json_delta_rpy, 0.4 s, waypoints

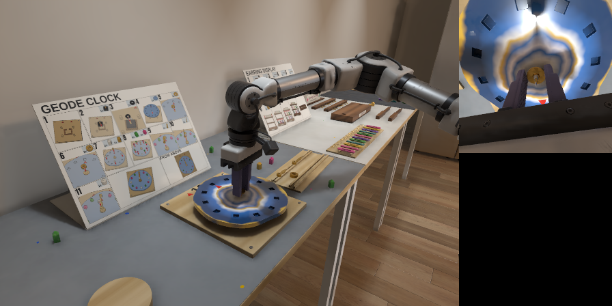R 681 314 65, 0 0 -100, -27 96 0, 27. Base. Camera 203 750 426, 71 -59 -38, -63 -77 1

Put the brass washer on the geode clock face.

{"arm": {"position": {"x": 0.0, "y": -0.1, "z": -8.8}, "grip": 0.13}, "base": {"forward": 0.0, "left": 0.1, "turn_left": 0.0}}
